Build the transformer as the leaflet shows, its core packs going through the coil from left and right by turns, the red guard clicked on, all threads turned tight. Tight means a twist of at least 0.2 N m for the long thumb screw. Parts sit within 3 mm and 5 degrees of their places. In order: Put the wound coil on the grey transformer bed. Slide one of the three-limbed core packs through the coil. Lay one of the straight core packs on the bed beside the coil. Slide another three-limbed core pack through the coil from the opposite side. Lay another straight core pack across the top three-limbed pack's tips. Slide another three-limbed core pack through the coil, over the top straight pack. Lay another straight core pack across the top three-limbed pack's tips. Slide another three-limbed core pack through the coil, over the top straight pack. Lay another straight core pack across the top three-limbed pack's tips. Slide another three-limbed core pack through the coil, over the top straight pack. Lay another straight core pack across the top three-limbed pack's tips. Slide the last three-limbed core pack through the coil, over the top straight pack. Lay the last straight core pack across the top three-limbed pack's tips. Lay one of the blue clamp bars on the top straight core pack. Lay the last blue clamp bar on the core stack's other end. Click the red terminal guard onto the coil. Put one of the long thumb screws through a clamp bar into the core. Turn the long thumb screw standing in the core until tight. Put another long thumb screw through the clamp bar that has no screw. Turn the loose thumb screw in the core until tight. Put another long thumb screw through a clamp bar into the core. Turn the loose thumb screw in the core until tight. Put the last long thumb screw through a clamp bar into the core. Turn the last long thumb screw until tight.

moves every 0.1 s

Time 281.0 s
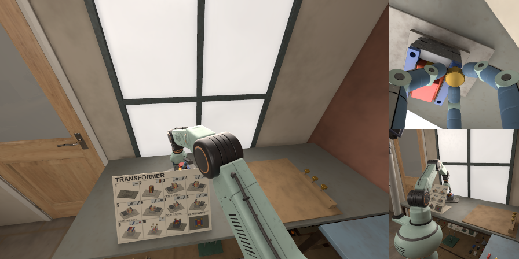C532 R476653385500600501408500460027t500479646i518511646m481511646e516557314

R499491500
R499493500500493500500t500501500i498499499m501499499
R500496500500474500500t500504499i494496498m506497498
R500499500500460500500t500499500i500499500m500499500
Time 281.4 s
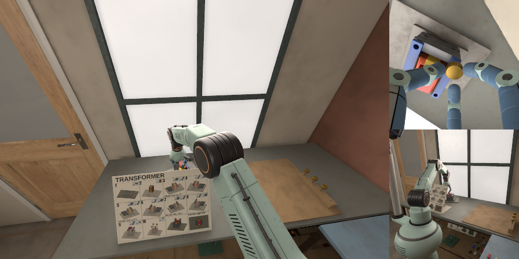C532 R476650385500600500416500445024t500480646i517510646m482510645e516556314

R500500500500456500500t500503499i495497498m505497498
R500500500499455500500t500499501i501500501m499500501
R500500500499454500500t500505499i494497498m505497498
R500501500500455500500t500509496i489494495m510494495
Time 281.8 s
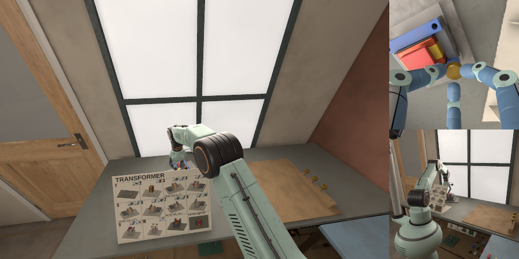C532 R476650385500600499470499405020t500481646i515508645m485509645e516556314

R500500500500454500500t500501500i500500501m500500501
R500501500500462500500t500497502i505503503m496503503
R500505500500479500500
R500507500i502501501m498501501
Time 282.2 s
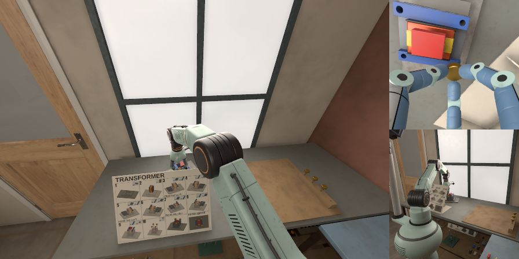C532 R476651385500600500521500402017t500483646i514508646m486508646e516557314

R500506500t500503499i494497498m505497498
R500504500500509500500t500505498i492496497m507496497
R500503500500530500500i493496497
R500503500500547500500
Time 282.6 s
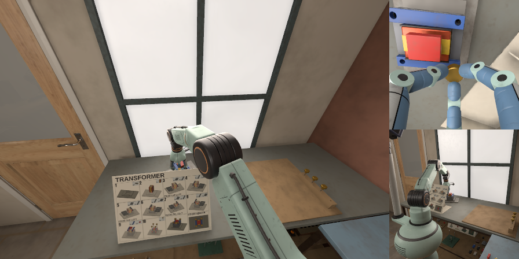C532 R476652385500600500504500400017t500483646i515507646m486508646e515557315

R500504501500554500500
R500503501501555500500m505496498
R500503500501554500500t500503499i492498497
R500503501500555500500
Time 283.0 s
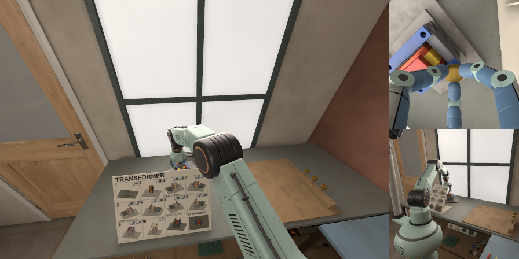C532 R476652385500600500438500422017t500483646i515507646m486509645e516557314

R500503501500555500500
R500503501500556499500
R500503501500555499500
R500503501500554500500
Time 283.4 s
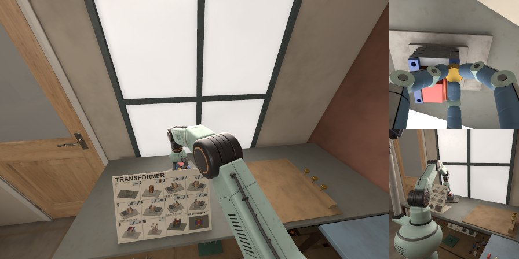C532 R476652385500600500400500492017t500483646i515507646m486508646e516557315

R500503501500555500500i492500498
R500503501500555500500
R500503501500555500500
R501503501500555500500
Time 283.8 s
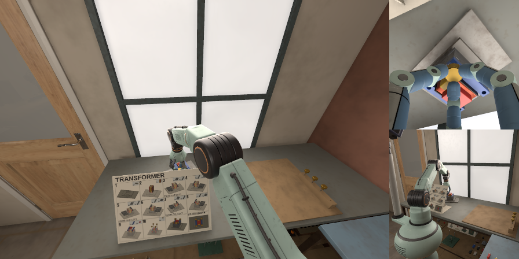C532 R475652385499600500434500575017t500483646i514507646m486508646e516557315

R501504501501554499500
R500504500501555499500
R500503500500555500500
R501503501500555500500
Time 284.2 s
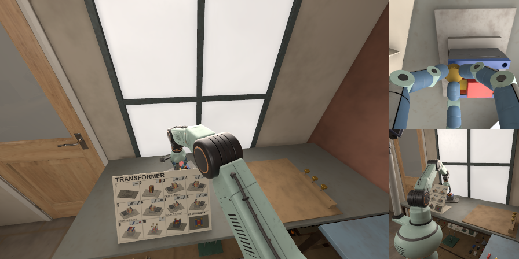C532 R475652385500600500510500600017t500483646i514508646m485508646e516557314

R501503501500555500500
R500503500500556500500
R500503500500556500500
R500503500500554499500
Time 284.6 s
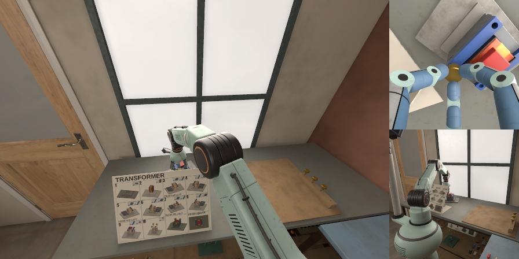C532 R476652385500600500573500568017t500483646i514507646m485508646e516557314

R500503500500554499500
R500503500501555500500
R500503500501555500500
R500503500500555500500
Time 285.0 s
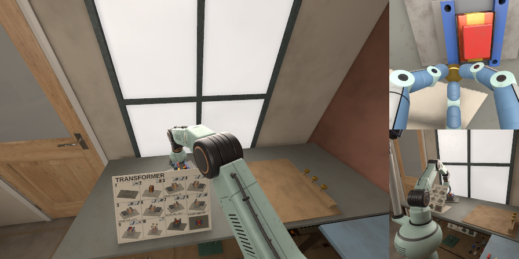C532 R476652385500600501599500483017t500483646i514508646m485508646e516557314

R500503500500555500500
R500503500500547500500
R500503500500526500500i493499497m507497497
hold
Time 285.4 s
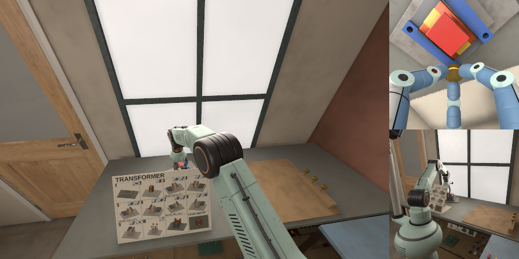C532 R476652385500600500571500429017t500483646i514508646m485508646e516557314

hold
R500499501t500502499i494499498m506498498
R500496501500497500500t500501499i497500499m502499499
R500496500500478500500t500499500i501500500m499500500
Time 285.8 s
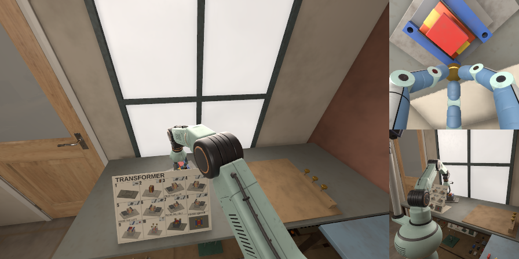C532 R476651385500600500571500429014t500484645i511508645m487507646e516556314

R500498500500458500500t500496501i505501501m496502501
R499499500500448500500t500496501i506502501
R500499500499446500500t500496501i505502501m496502501
R500500500499447500500m498502500
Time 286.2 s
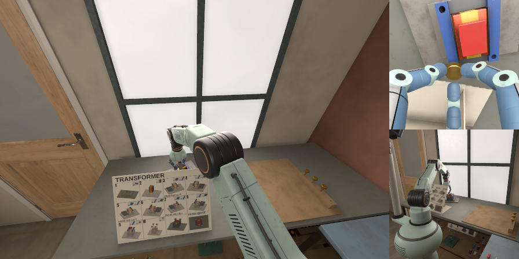C532 R476650385500600500600500494022t500480646i516509646m483509646e516556314

R500500500500446500500i502501500
R500500500500446500500i501501500m499501500
R500500500499446500500
R500501500499447500500
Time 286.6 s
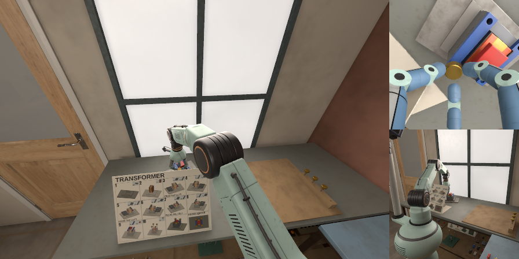C532 R476650385500600500572500569026t500479647i518510646m482510646e516556314

R500500500500447501500
R500500500500445501500
R500500500499446500500
R500500500499447500500
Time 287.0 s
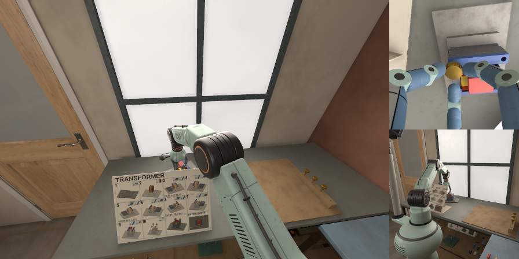C532 R476650385500600500498500600026t500479647i518510646m482510646e516556314

R500500500500447500500
R500500500500446500500
R500500500499446500500
R500501500499446500500
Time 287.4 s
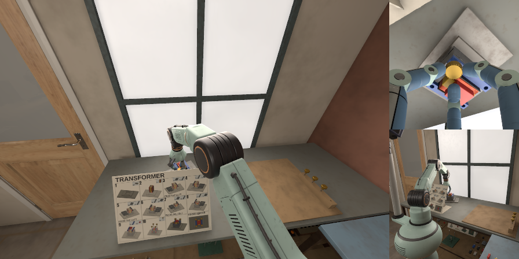C532 R476650385500600500433500574026t500479647i518510646m482510646e516556314

R500501500500447500500
R500500500500446500500
R500499500500446500500
R500500500499447500500
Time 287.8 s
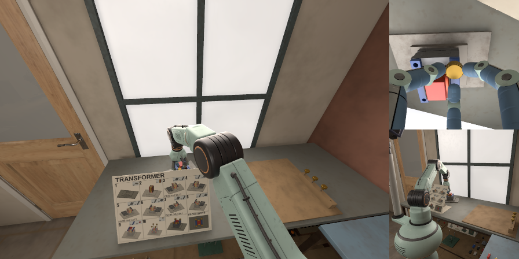C532 R476650385500600500400500501026t500479647i518510646m482510646e516556314

R500500500499447500500
R500500500500446500500t500504498i496497498m504498498
R500500500500447501500t500502500i498499500m502499500
R500500500500446500500t500504499i495497498m505497498
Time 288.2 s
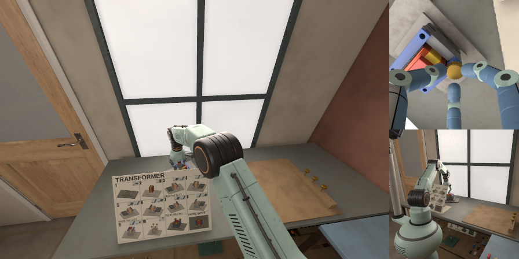C532 R476650385500600500438500421021t500481646i516509645m484509645e516556314

R500500500500446500500t500508497i490495495m510494495
R500500499499446500500t500501500i498499500m502499500
R500501500499449500500t500497502i504502503m496502503
R500504500500469500500m494504504
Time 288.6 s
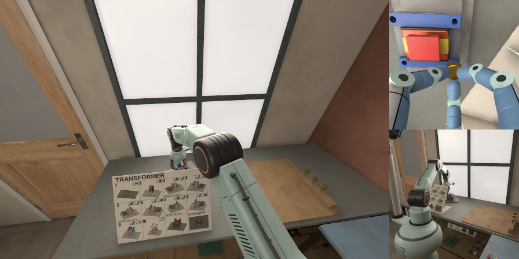C532 R476650385501600500515499401014t500484646i513507645m487507645e516557314

R500507500500490500500t500499501i503502502m497502502
R500506500t500504498i495498498m505498498
R500504500500504500500t500506497i492496496m508496496
R500504500500524500500t500505498
